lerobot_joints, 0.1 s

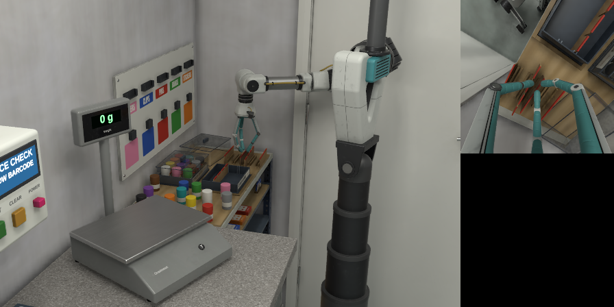R joints 55 46 -66 98 65 -91 28, 586 -262 81, 2 0 -100, 94 33 2, 17, tips 0 -15 200, 13 8 199, -13 7 199. Torso joints 504. Base. Camera -602 1605 878, 52 -78 -35, -83 -56 0
{"j1.pos": 55.3, "j2.pos": 45.6, "j3.pos": -65.9, "j4.pos": 98.5, "j5.pos": 65.4, "j6.pos": -90.6, "j7.pos": 28.3, "grip.pos": 10, "thumb_x.pos": 0.0, "thumb_y.pos": -15.2, "thumb_z.pos": 199.5, "index_x.pos": 12.8, "index_y.pos": 8.1, "index_z.pos": 199.1, "middle_x.pos": -13.0, "middle_y.pos": 7.3, "middle_z.pos": 199.4, "t1.pos": 503.9, "forward.pos": 0.0, "left.pos": 0.0, "turn_left.pos": 0.0}

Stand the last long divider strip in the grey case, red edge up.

{"j1.pos": 54.8, "j2.pos": 48.6, "j3.pos": -65.7, "j4.pos": 96.2, "j5.pos": 66.1, "j6.pos": -87.5, "j7.pos": 23.2, "grip.pos": 10, "thumb_x.pos": 0.0, "thumb_y.pos": -15.3, "thumb_z.pos": 199.5, "index_x.pos": 12.0, "index_y.pos": 8.2, "index_z.pos": 199.0, "middle_x.pos": -12.4, "middle_y.pos": 7.2, "middle_z.pos": 199.3, "t1.pos": 504.6, "forward.pos": 0.1, "left.pos": 0.1, "turn_left.pos": 0.0}
